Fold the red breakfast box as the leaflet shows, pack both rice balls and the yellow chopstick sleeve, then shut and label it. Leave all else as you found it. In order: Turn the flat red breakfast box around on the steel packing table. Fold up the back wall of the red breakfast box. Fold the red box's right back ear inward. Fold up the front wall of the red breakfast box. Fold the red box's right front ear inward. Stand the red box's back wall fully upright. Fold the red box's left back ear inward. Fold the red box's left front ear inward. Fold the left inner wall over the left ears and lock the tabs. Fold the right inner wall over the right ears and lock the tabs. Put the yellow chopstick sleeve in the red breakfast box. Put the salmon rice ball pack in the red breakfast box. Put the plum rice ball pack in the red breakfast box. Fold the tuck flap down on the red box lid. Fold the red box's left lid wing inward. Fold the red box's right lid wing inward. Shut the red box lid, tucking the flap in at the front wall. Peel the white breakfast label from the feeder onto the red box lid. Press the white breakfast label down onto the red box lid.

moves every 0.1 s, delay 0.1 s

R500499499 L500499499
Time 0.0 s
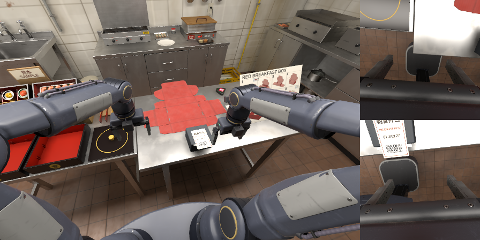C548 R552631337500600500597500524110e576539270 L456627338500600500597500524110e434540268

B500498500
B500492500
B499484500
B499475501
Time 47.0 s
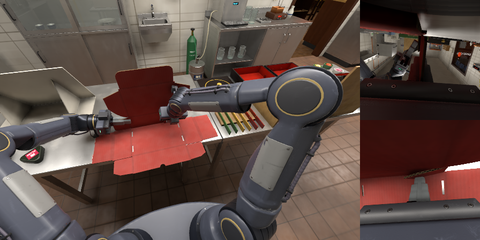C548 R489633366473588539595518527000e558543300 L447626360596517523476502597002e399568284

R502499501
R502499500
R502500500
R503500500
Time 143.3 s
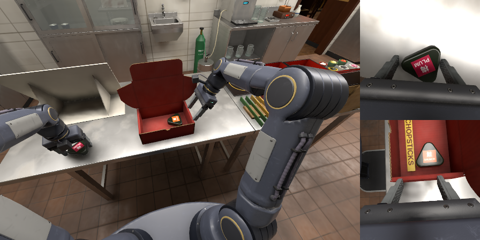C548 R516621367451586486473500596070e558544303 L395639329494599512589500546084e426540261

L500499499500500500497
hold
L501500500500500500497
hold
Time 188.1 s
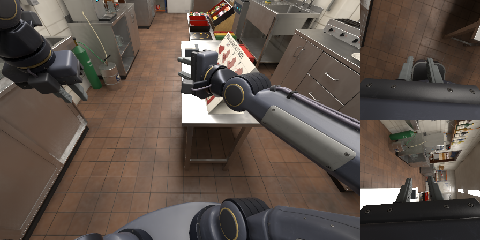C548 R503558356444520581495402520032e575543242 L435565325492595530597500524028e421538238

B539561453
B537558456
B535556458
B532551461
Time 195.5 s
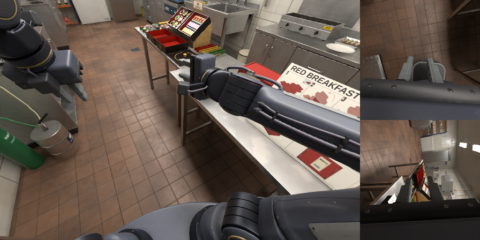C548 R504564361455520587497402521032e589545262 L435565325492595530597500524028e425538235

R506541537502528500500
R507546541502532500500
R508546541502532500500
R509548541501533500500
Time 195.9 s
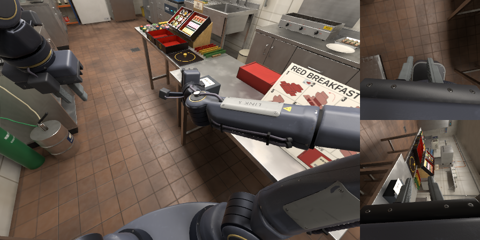C548 R507581377493519598504402519032e563537279 L435565324492595530597500524028e425538235

R509548540501533500500
R508548538501532500500
R508548537501532500500
R511546536501529500500
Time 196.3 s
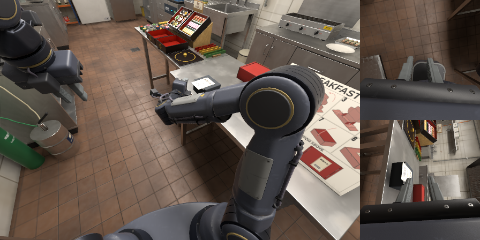C548 R510601393537517591512402513032e530544301 L435565324492595530597500524028e425538235

R513541535501525500500
R518532534500517500500
R522520530
R519510520500501500500
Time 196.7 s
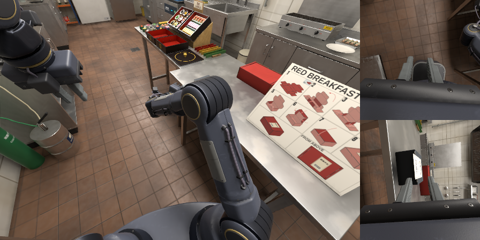C548 R516616408563516576515401509032e518559316 L435565324492595530597500524028e425538235

R510503509
hold
hold
hold
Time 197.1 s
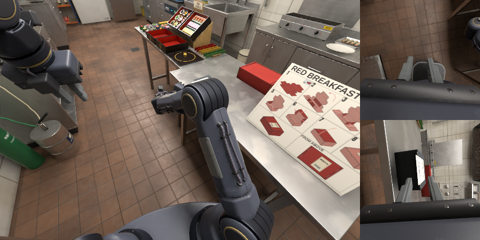C548 R519618412563516576515401508032e518560318 L435565324493595530597500524028e425538235

hold
R500499499
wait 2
R507501507
R514503514
R518504518
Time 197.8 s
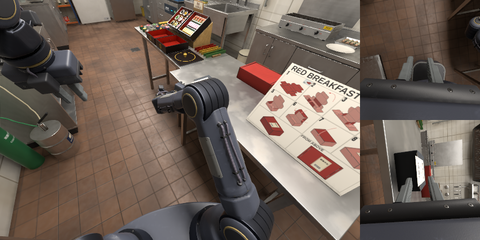C548 R522619415563516576515401508032e519561319 L435565324493595530597500524028e425538235

R516504516
R512503513
R510502509
R505500505
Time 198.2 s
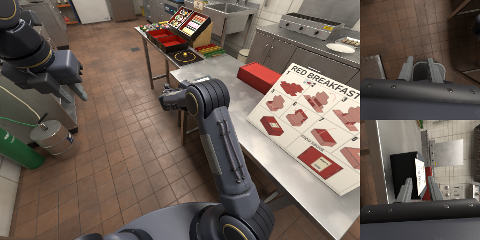C548 R527620421563516576515401508032e521563322 L435565324492595530597500524028e425538235

hold
hold
hold
R501499499500500500468
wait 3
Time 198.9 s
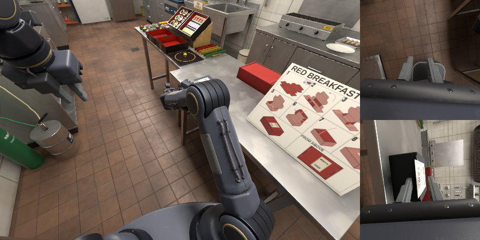C548 R527620421563516576515401509032e521563322 L435565324492595530597500524028e425538235

hold
hold
hold
hold
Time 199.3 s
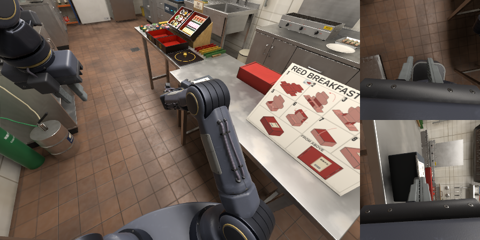C548 R527620421563516576515401508000e521563322 L435565324492595530597500524028e425538235

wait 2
R500490498
R498478498
R494464495
R490458492
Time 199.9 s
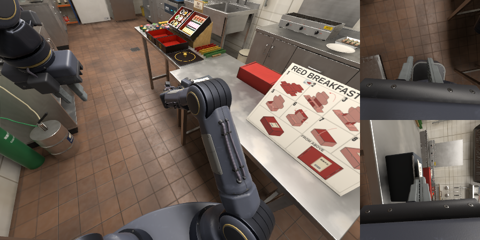C548 R527615421563516576515401509000e522560319 L435565324492595530597500524028e425538235

R487454485500497500500
R485455476500494501500
R485463466500490501500
R486470459500486500500
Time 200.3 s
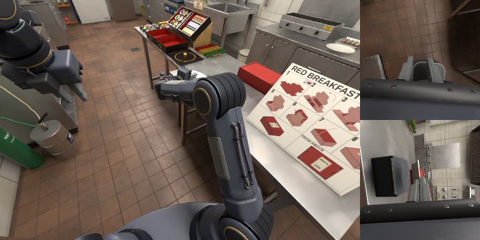C548 R521597414559517579515402510000e528549308 L435565324493595530597500524028e425538235

R487475455499484500500
R488478454499483501500
R487479453500483501500
R487479453500483500500
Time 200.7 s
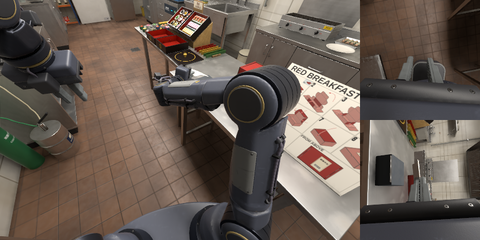C548 R515587396539518591513402514000e544539292 L435565324493595530597500524028e425538235

R487478452499484500500
R487478452499483501500
R487478453499483501500
R487478452500483501500
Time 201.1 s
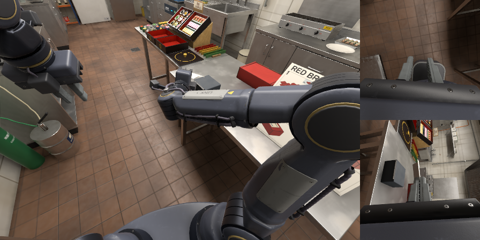C548 R510579377516519597510402517000e563536278 L435565324493595530597500524028e425538235

R486478451500483500500
R488479454499485500500
R492486470499490500500
hold
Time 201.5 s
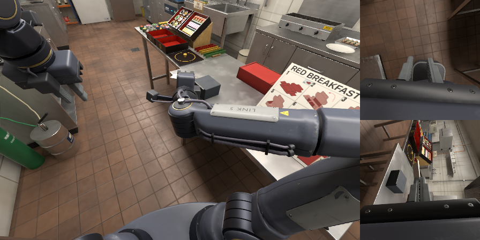C548 R505570358494519598506402520000e579540270 L435565325493595530597500524028e425538236

hold
hold
hold
hold
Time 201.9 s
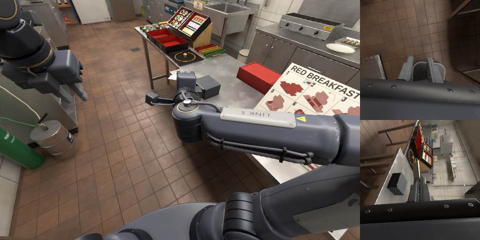C548 R504570357492519598505402520000e579540270 L435565324492595530597500524028e425538235

B499499500
B494497501
B487494503
B480491504
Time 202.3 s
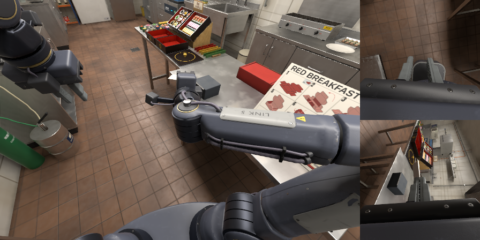C548 R505570357492520598505402520000e580540268 L435565324493595530597500524028e426538234

B473487505
R501499498 B467484506
B461481508
B456479509
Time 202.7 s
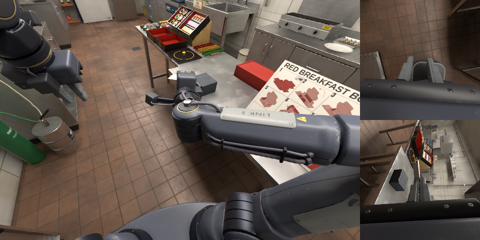C548 R505570356492519598505402520000e581540268 L435565324493595530597500524028e426538233

B451476510
B445474510
B442472511
B438470512
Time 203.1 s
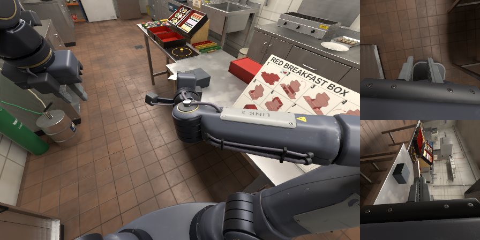C548 R504570356492519598505402520000e581540267 L435565324492595530597500524028e427538232

B434468513
B433467513
B432467513
B431466514
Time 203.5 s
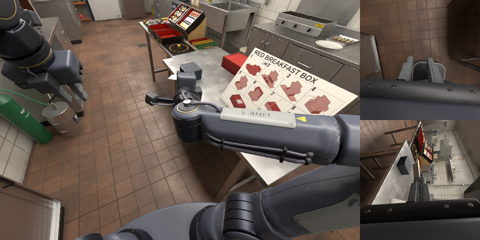C548 R504570357492519598505402520000e581540267 L435565324492595530597500524028e427538232

B430466514
B433467513
B432467513
B436469513
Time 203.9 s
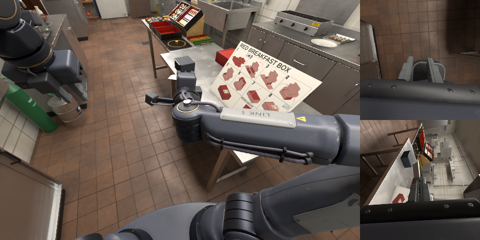C548 R504570357492519598505402520000e581540268 L435565325492595530597500524028e427538233

B437469513
B440471511
B446474510
B450476510
